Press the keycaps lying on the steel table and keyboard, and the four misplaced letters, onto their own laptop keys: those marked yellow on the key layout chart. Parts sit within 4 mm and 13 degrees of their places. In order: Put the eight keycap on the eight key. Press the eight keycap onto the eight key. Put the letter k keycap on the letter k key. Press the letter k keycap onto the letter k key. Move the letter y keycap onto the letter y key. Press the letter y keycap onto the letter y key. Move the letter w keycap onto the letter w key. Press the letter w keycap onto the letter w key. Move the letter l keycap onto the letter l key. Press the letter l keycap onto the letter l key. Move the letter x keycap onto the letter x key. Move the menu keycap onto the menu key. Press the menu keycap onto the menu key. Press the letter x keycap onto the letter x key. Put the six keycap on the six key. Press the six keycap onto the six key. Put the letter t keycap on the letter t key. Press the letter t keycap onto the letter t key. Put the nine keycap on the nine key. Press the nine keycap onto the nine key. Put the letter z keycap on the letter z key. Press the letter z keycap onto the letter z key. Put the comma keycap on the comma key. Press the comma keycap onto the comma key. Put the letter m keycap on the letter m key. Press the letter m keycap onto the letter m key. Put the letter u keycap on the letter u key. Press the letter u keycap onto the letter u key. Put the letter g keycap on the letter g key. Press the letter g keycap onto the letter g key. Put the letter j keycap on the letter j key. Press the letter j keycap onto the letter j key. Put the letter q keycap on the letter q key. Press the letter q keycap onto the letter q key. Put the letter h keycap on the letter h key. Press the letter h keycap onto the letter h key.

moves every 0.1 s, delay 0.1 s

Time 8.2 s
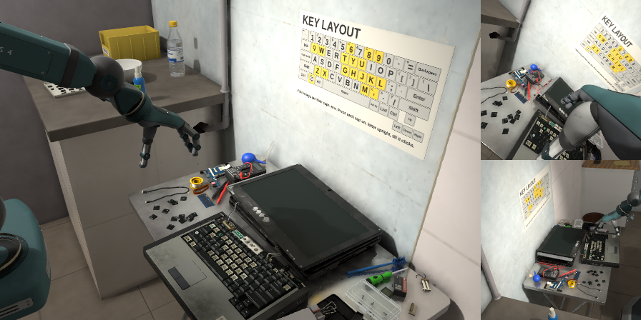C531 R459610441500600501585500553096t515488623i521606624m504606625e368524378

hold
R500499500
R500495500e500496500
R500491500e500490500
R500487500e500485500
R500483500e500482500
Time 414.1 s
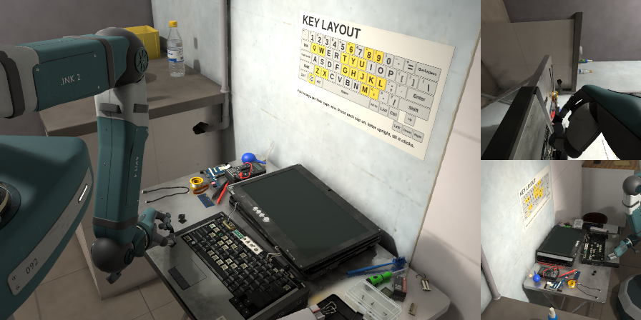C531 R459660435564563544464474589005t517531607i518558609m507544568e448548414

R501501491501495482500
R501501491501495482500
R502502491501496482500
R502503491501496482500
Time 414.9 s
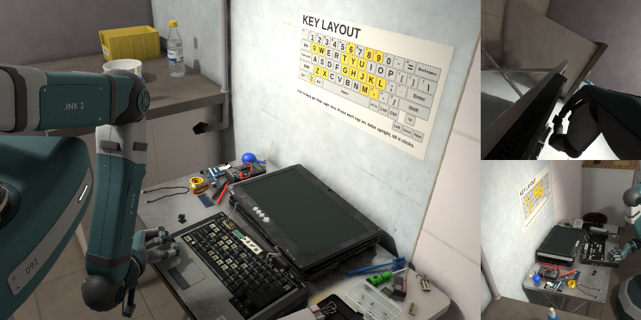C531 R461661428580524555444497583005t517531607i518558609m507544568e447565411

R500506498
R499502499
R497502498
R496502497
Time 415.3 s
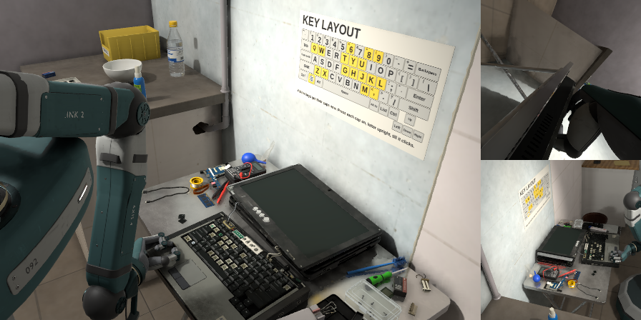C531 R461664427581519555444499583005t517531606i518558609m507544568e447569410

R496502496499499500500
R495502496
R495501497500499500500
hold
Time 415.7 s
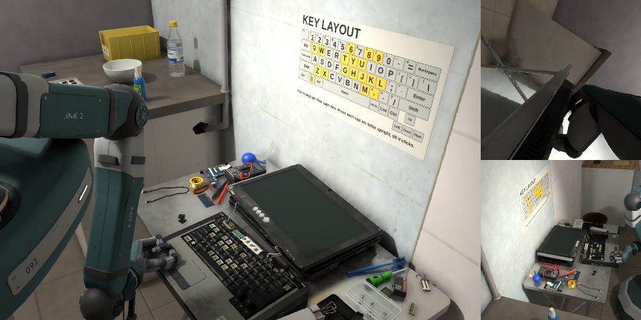C531 R459665426580519556443500582005t517531606i518559609m507544568e446570410

hold
hold
Rt500501500i500498499
Rt500501500i500499500
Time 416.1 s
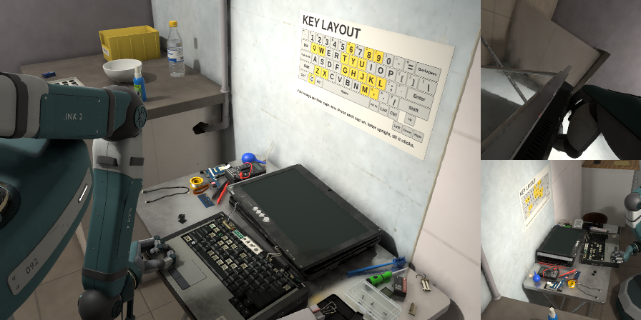C531 R459665426580519557442500582005t517531607i518559609m507544568e445570410

Rt500498500i500502500
Rt500495500i500505500
Rt499491501i499512499m500500502
Rt500495501i499510499m500500503
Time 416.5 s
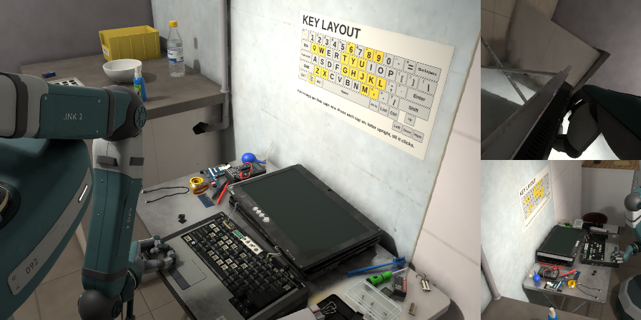C531 R459665426580519557442500582008t517529607i518561609m507544568e445570410

Rt500498500i499506499m500500504
Rt501501499i500501499m500500504
hold
hold
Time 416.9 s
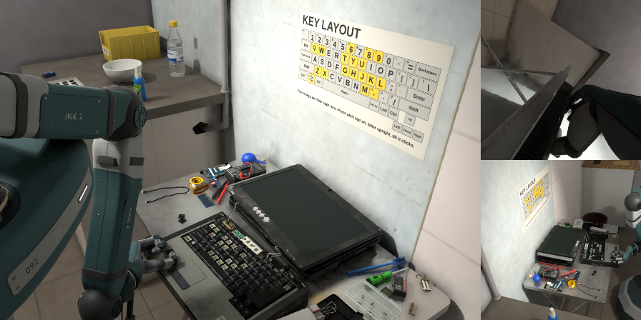C531 R459665426580519557442500582017t517524607i517570608m507544572e445570410

R500498499
R500493499
R500489500
R500488500
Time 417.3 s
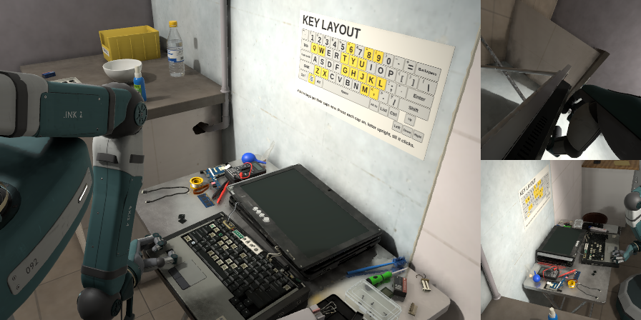C531 R459663426580519557442500582017t517525607i517570608m507544574e446569410

R500491500
hold
hold
hold
R502499499499503513500t500502499i500498499
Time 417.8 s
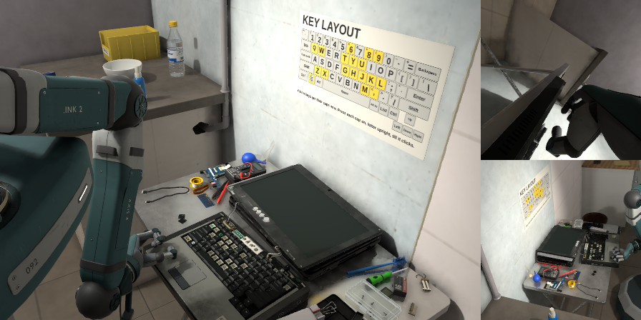C531 R459660426580519557442500582017t517525607i517570608m507544574e446566411

R503498499499507525500m500500498
R503498499499509529500i500499500m499500500
R503498499499510529500t500501500i500499500m500500498
R503498499499511528500t500501500i500499500m500500497
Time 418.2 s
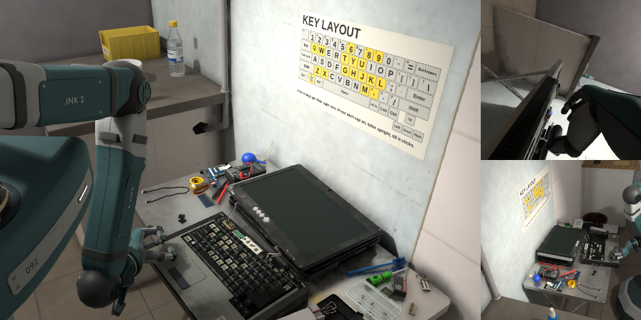C531 R459660425575543550452485586015t517526606i517568607m506544573e448559412

R503498499499512528500t500499500i500500501m500500501
R503498499499513528500
R504498499499514527500t500499501
R504498498499515526500
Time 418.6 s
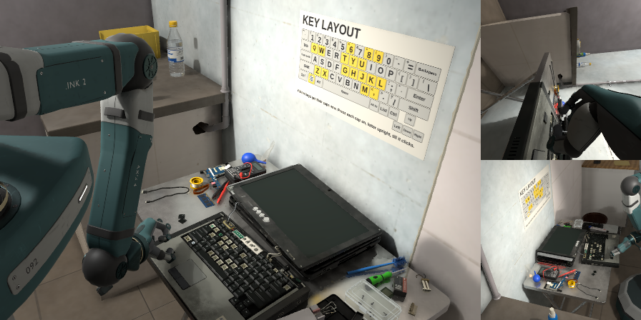C531 R460661424558573537478470593014t517526606i517568608m506543573e452548413

R503498498500516526500
R503499498500517525500
R503499499500518525500
R503498499499518524500
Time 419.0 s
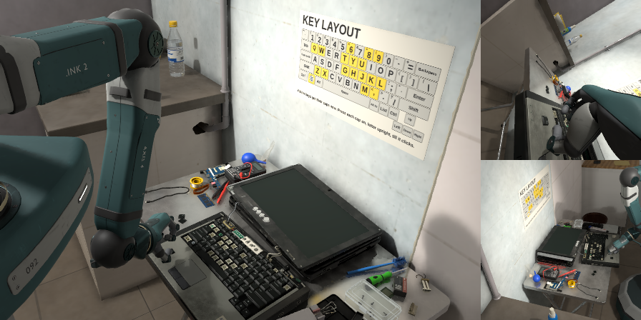C531 R460661423532591526513469594015t517526607i517568608m506544574e456539411

R503498498499519524500
R503499498500520523500
R504499498500521522500
R504498498499521522500
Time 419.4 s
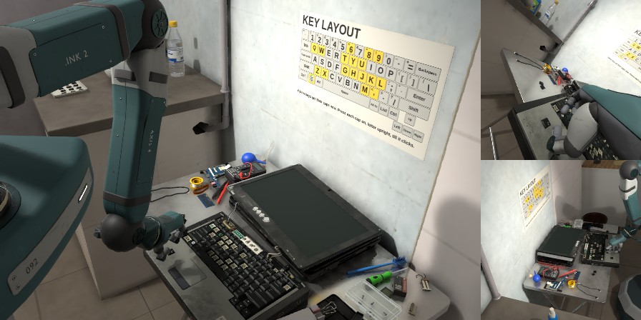C531 R460661422504598520550480585015t517526607i517568608m506544574e459531409

R503498498499520520500
R502499499500512511500
R501500499500504504500
hold
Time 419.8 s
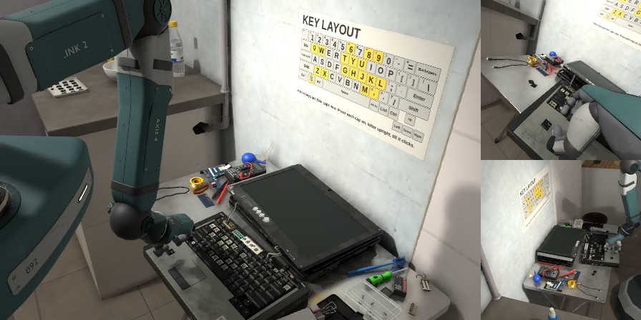C531 R461660422483596522573497568015t517526607i517568608m506544574e461526408

hold
hold
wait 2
R496507504502501501500
R493514507504501502500
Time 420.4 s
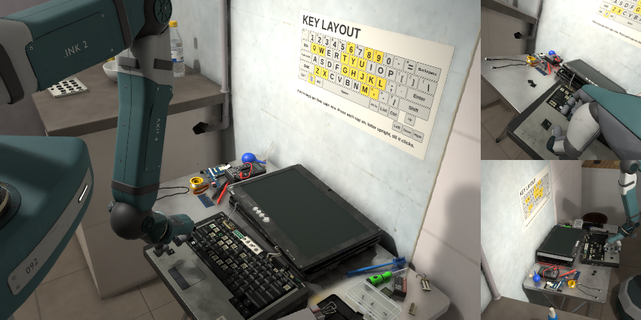C531 R461660422483596522574498567015t517526607i517568608m506544574e461526408

R493515506503501502500
R495513504502501502500
R497511503502501501500
R499508501
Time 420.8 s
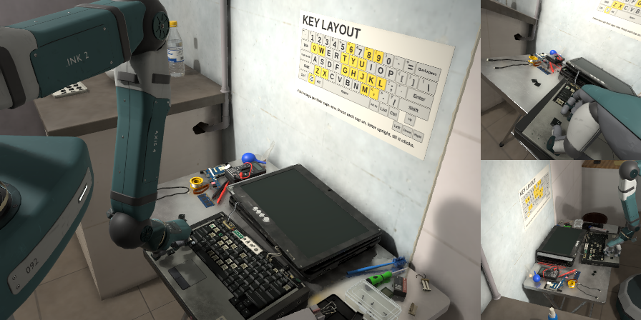C531 R458666424480594526575498566015t517526607i517568608m506544574e459533410

R500504500
hold
hold
Rt500505500i500495499
hold
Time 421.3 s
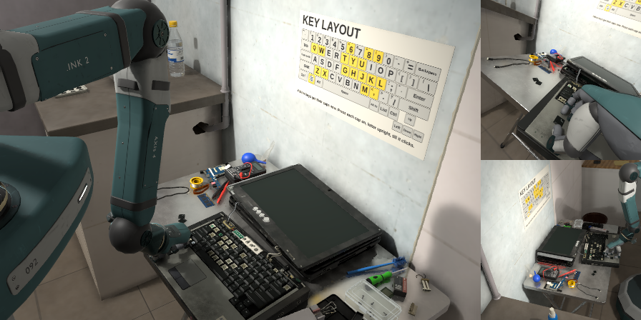C531 R458668425480594527575497566014t517526606i517568608m506544574e459535410

Ri500495500
Ri501495500
Ri501495500
Rt500497501i501495500
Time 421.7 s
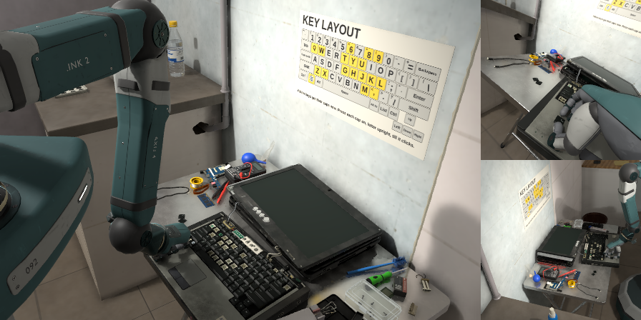C531 R458668425480594527575497566007t518531606i518563608m506544574e459535410

Rt499496501i500497500
Rt499500500i500498499
Rt500502500m500500497
Rt500503500i500498499
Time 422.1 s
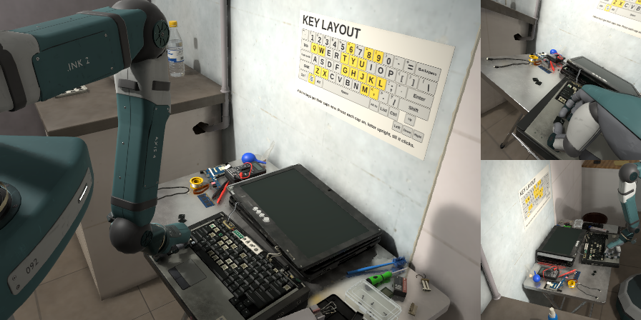C531 R458668425480594527575497566007t518530606i518559608m506544574e459535410

Rm500500497
Ri501496498m500500497
Rm500500497
Rm500500497
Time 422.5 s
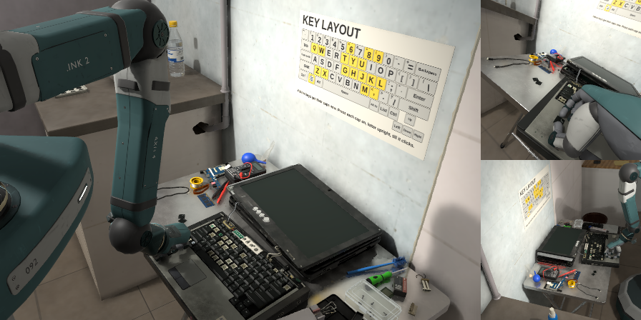C531 R458668425480594527575497566005t518532606i518560608m506544570e459535410

hold
hold
R500501500498498499500
R500501500496495497500
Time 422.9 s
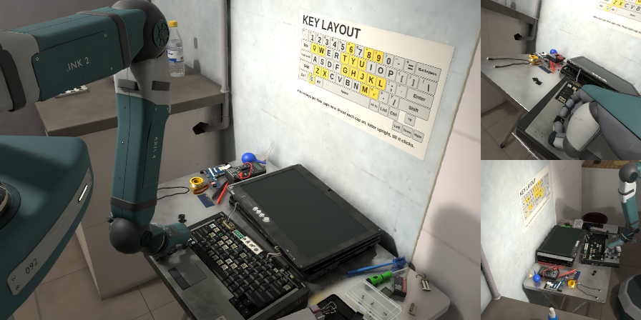C531 R458668425480594527575497566005t518532606i518560608m506544567e459535410

R500501500495493496500
R500501500494492495500m500501499
R500501500495493496500
R500501500
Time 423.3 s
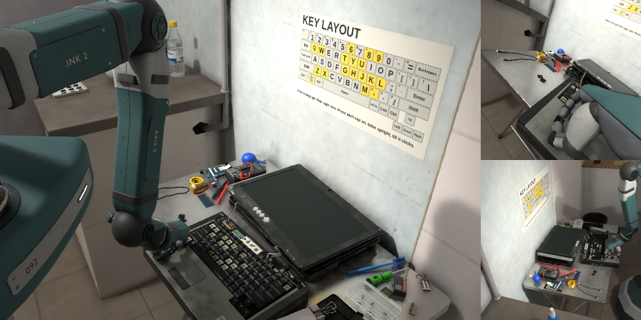C531 R458668425484597518568498574006t519532606i518560608m506544567e458533410

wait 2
Ri500498499
Rt501500500i500499500
Rt500497500i500502500
Rt500495502i500505500
Rt499493501i499508500m500500502
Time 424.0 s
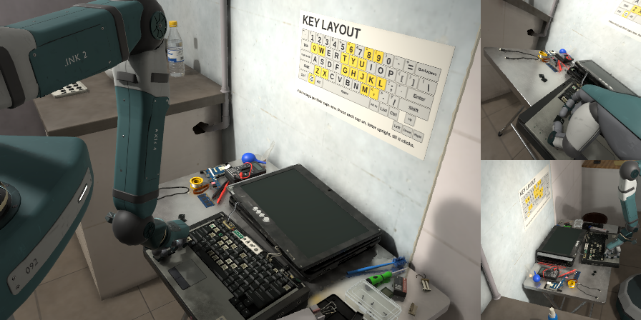C531 R458668425484597516567498575006t519531606i518560608m506545567e458532410

Rt498492502i499508500m500499505
Ri499504500
Rt497495501i499501500m500499505
Ri500499500
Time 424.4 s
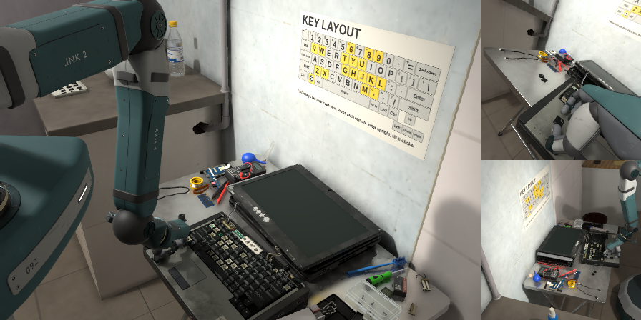C531 R458668425484597516567498575016t518525606i517569608m506544571e458532410

Rt497496500m500500502
Rm500500501
hold
Rt499499501m500500501
Rt500498501i500499500
Rt500501500i500497499m500500498
R500501499502503501500m500500497
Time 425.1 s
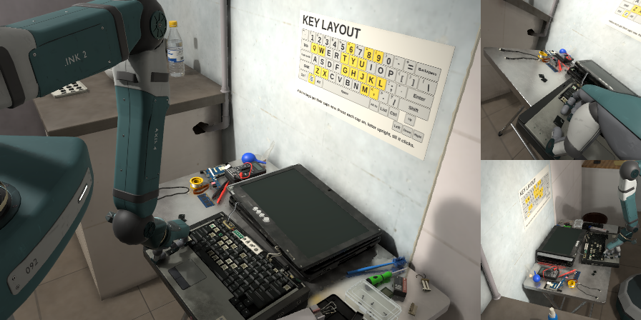C531 R458668425484597516567499575018t516523606i517568608m506543574e458532410

R500500499506508504500t500501500i500497499m500500497
R500500499506508505500t500502500m500500497
R500501499i500498500m500500497
R500502499501501501500t501501500
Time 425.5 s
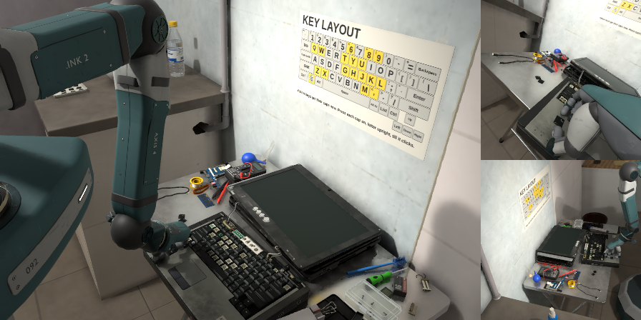C531 R458668425481595523573498569015t516524605i518565607m506543571e459534410

Rt501501501m500501498
Ri500499500
Rt500501501i500499500
Ri500498500
Rt500501501
R501499501
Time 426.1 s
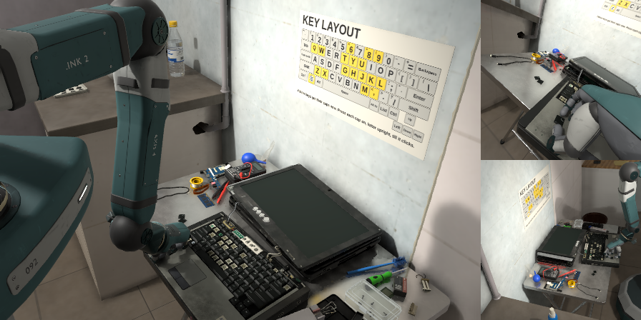C531 R457668424481595524573498568012t517527605i518563607m506544568e459534410

R501496500t500501501i500499500
R500489500t500502500i500498500
R500480500
R500481500t500504500i500496501m500499507
